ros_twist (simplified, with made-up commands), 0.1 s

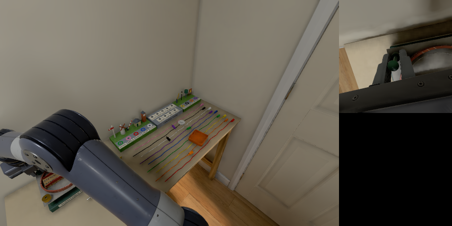R 611 276 862, 26 3 -97, 12 -99 0, 18. Base. Camera 6 97 1428, 59 -52 -62, -66 -75 0

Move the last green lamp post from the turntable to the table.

twist: {linear: {x: 0.000, y: 0.000, z: 0.000}, angular: {x: 0.00, y: 0.00, z: 0.00}}
gripper: {position: 0.000}
cmd_vel: {linear: {x: 0.000, y: 0.000}, angular: {z: 0.00}}
